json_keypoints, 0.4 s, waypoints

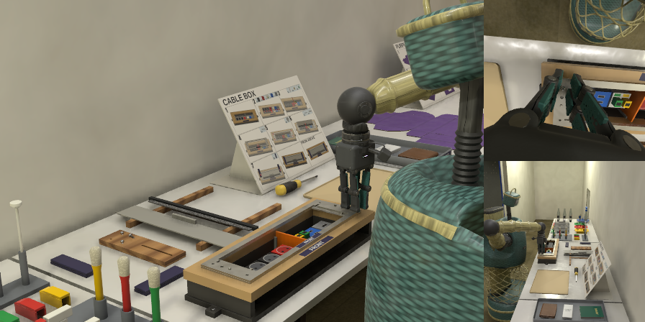R 467 -172 101, -1 0 -100, -7 100 0, 17. Base. Camera -621 964 698, 77 -57 -30, -60 -80 -2
{"arm": {"points": [467.7, -171.1, 221.1, 468.1, -190.3, 101.2, 465.5, -153.0, 101.0]}, "base": [0.0, 0.0, 0.000]}

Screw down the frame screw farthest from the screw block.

{"arm": {"points": [471.5, -178.5, 220.9, 485.5, -190.3, 100.8, 456.1, -167.2, 100.9]}, "base": [0.1, 0.0, 0.000]}
